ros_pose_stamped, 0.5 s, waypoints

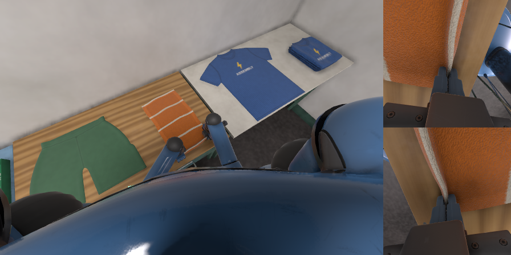R 385 -181 175, 1 0 -100, 94 34 1, 6. L 296 22 175, 0 0 -100, -94 -35 0, 6. Base. Camera 89 -12 989, 42 -9 -90, -20 -98 0
right_pose: {position: {x: 0.3849, y: -0.1814, z: 0.1753}, orientation: {x: 0.575, y: 0.818, z: 0.003, w: 0.002}}
right_gripper: {position: 0.0062}
left_pose: {position: {x: 0.2963, y: 0.0223, z: 0.1755}, orientation: {x: -0.820, y: 0.572, z: -0.002, w: 0.000}}
left_gripper: {position: 0.0062}
base: {forward: 0.0000, left: 0.0000, turn_left: 0.000}

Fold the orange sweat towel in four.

right_pose: {position: {x: 0.3827, y: -0.1819, z: 0.1917}, orientation: {x: 0.575, y: 0.818, z: 0.016, w: 0.010}}
right_gripper: {position: 0.0066}
left_pose: {position: {x: 0.2938, y: 0.0229, z: 0.1914}, orientation: {x: -0.820, y: 0.572, z: -0.012, w: 0.000}}
left_gripper: {position: 0.0068}
base: {forward: 0.0001, left: 0.0000, turn_left: 0.000}
